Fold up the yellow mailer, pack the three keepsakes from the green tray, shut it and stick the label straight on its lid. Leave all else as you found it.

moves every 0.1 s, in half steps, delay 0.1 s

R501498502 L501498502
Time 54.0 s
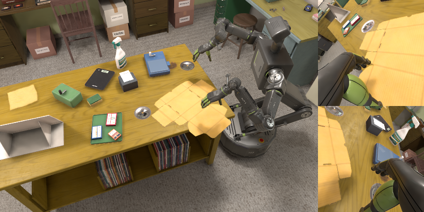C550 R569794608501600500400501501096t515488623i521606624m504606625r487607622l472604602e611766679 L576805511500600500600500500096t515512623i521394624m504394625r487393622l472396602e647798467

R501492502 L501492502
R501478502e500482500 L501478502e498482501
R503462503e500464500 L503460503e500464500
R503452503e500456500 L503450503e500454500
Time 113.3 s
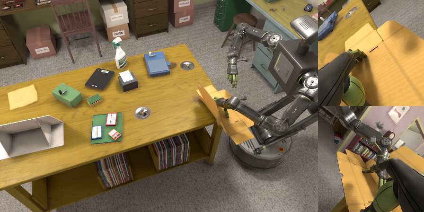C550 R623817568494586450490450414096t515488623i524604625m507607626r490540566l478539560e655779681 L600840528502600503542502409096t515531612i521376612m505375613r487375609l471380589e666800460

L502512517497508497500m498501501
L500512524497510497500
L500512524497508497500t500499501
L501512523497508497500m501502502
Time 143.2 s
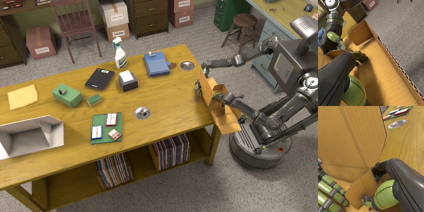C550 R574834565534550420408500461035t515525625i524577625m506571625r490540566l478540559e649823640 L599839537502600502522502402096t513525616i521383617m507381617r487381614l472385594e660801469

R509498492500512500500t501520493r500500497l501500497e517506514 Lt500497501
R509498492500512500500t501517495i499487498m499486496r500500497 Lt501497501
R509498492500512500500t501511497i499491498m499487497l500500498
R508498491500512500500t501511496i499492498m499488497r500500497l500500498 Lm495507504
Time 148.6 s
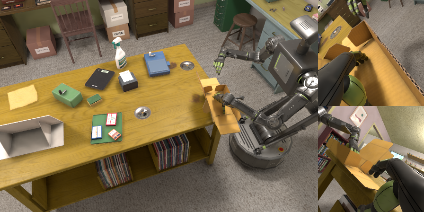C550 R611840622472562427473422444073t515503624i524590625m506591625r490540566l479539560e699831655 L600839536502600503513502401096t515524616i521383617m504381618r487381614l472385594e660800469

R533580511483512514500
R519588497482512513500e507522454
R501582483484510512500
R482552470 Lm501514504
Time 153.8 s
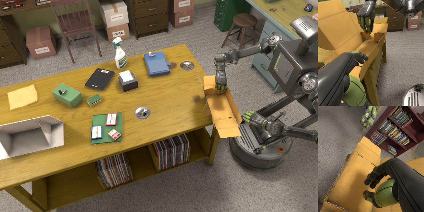C550 R599819551499600497506497400011t515534625i524559625m506559625r490540566l479539560e631807631 L645817488520585548575518437096t515524616i521383617m504382618r487381614l472385594e723777429

R502560493
R503548500
R503544503
R500544503500500500500
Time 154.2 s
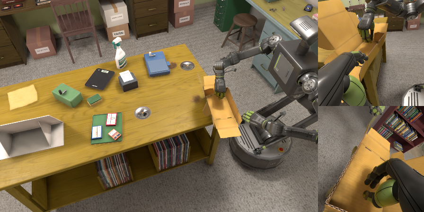C550 R600830550500600500507500400011t515534625i524559625m506559625r490540566l479539560e633810630 L645817488520585548575517437096t515524616i521383617m504382618r487381614l472385594e723777429

R500544503
R501540502
R500528503
R501526504
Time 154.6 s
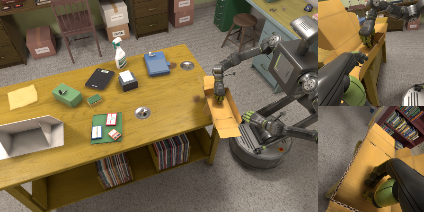C550 R599837550499600500507500400010t516534624i524559625m506559625r490540566l479539560e636813631 L645817488520585548575517437096t515524616i521383617m504382618r487381614l472385594e723777429

hold
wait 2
Rt499499500
L495500504
Ri500501500 L494500505
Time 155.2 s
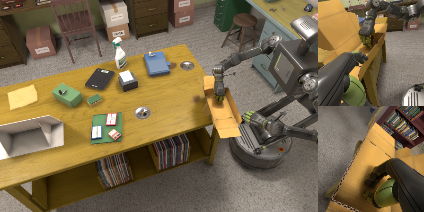C550 R600838550499600500507500400010t515534624i524559625m506559625r490540566l479539560e635813631 L645817488520585548575518437096t515524616i521383617m504382618r487381614l472385594e723777429

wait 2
Rt499500500
Rt500505499i500498500m500497499r500500499l500500499 Lt500500501i500501501
Rt500507498i500497499m500496498r500500497l500500497 Lt500497502i501504503m500502501r500512504l500503502
Rl501500497 Lt502493505i502510506m501506504r500551499l501525511
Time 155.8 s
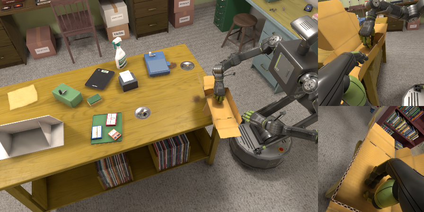C550 R600838550499600500507500400009t515534624i524559625m506557624r491540565l479539558e636813631 L645817489520585548575518437096t515524617i521384618m504382619r487384615l472386595e723778429

Rr500500497 Lt500489506i502508505m502510506r501571475l505562503
Rr500500497l501501498 Lt501491505i501508504m502509505r503561451l507570472
Lt499494502m501506503r502529458l506547458
Rr499500497l500500498 Lr501507479l502515466
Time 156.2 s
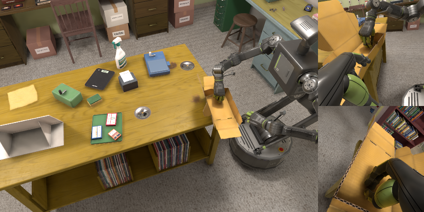C550 R599838550499600500507500400000t515540622i523555623m506556623r491540561l479540555e636813631 L645817488520585548575518437096t516513623i523394624m506393625r489459575l478460576e723778429

Rr499500497l500500498 Lt499499500r501501492l501501487
Lr500500495
Rr500501498l500501498 Ll501500498
Ll500500498
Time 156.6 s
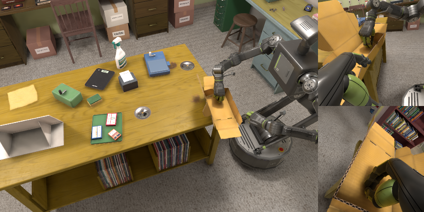C550 R599838550499600499507499400000t515541622i523555623m506556623r490540558l479541553e636813631 L645817488520585548575518437096t515512623i523394624m506393625r490460567l479461563e723778429

Lr500500499l500500498
Ri500501501r500501499l500501499 Ll500500498
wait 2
Rt500500501m500501501r500502499 Ll500500499
R501522504r500501500
Rt500499501l501499500
Rt500498501i500502501r500500501l501499501
Rt500497501m500501500r500500502
Rt500496501i500503501r500499503l500499502
Rt500495502m500502501l500499503
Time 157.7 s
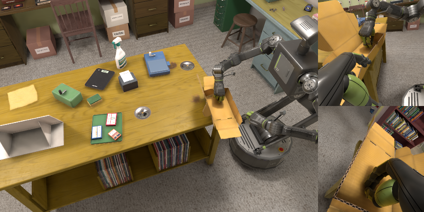C550 R600838550499600499507499400000t515541622i523555624m506556624r490542557l479541552e636813631 L645817489520585548575518437096t515512623i523394624m506393625r490460566l479461560e723778429

Rt500496502r500499503
Rt500497501
Ri501502501m500501500
hold
hold
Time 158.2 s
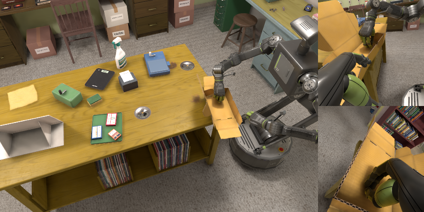C550 R599838550499600499507500400001t515540622i523555623m506557624r490541561l478540555e636813631 L645817489520585548575518437096t515512623i523394624m506393625r490460566l479461560e723778429

Rt500499501m500500501r499500499
Rt500500501i500501501m500499500r499501498l500500499
Rt500501501r500501497l500501498
Rt500500501
Rt500498501i500502501m500501500
Rt500497501i500503501
Rt500496501m500502501r500499502l501499501
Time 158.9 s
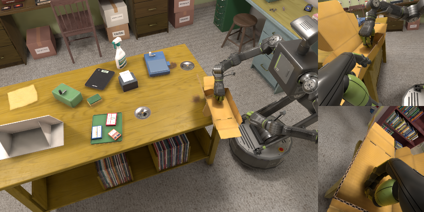C550 R600838550499600500507500400000t515541622i523555624m506557624r490542558l478541553e636813631 L645817489520585548575518437096t515512623i523394624m506393625r490460566l479461560e723778429

Rl501499502
Rt500495502r500499503l501499503
Rr500500503
Rt500496502
hold
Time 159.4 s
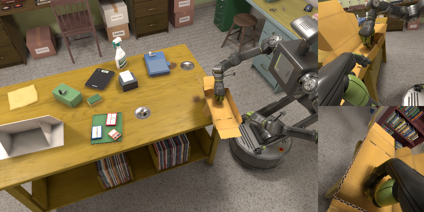C550 R600838550499600499507500400000t515541622i523555624m506557624r490541562l479540556e636813631 L645817489520585548575518437096t515512623i523394624m506393625r490460566l479461560e723778429

Rt500495502
Ri501504502l500500501
Rr500499501
Rt500494502
hold
Rm500501501r500500501l500500501
hold
hold
hold
Ri501505501
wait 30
R499524508 L497506500503494495500t500487502i500510502m500508501
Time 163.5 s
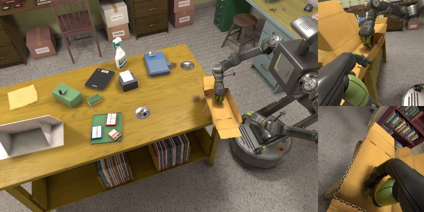C550 R600838550499600499507500400002t515540623i523556624m506558625r490540564l479540558e636813631 L645817489520585548575518437096t515512623i523394624m506393625r490460566l479461560e723778429

R498524513502498499500 L496514498508488491500t500482501i500517501m500513500
R493522519502496499500 L495516497508486488500t500484501m500512500
R491522526503496497500 L496516498508484488500t500494500i501511500m500511500
R490522528504496499500 L496514498506484489500t500497500i501501500m500501500
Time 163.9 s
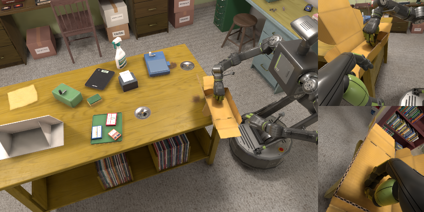C550 R599838551499600499509499400002t516541622i523557624m506558625r490540564l479540558e636813632 L644819488522581554582515444072t515495624i523411625m506406625r490460566l479461560e724778429

R491522526504496499500 L496514498508486491500t500490500i500504501m500503500r500500499l500500499
R491522526503496497500 L496514498509486489500t500497500i500502500m500505500r500499500l501500500
R491522526503496497500 L496516498508486488500i500502500m500505500
R491522524503496500500 L496514498506486489500t500502500i500499500m500501500
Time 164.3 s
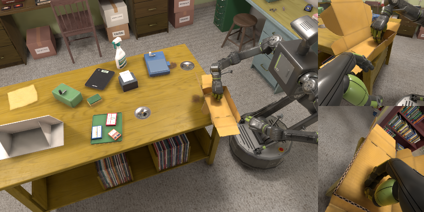C550 R597838555499600499512499401001t516541622i523557624m506558625r490540564l479540558e635812633 L644822488522576561588512455061t515490624i524415626m506412625r490460566l479461559e725777429

R495522518 L496514498506484489500t500502500i500499500m500502500
R496522514 L495514497506484489500t500501500
L496512498506486489500
L497508500505492493500
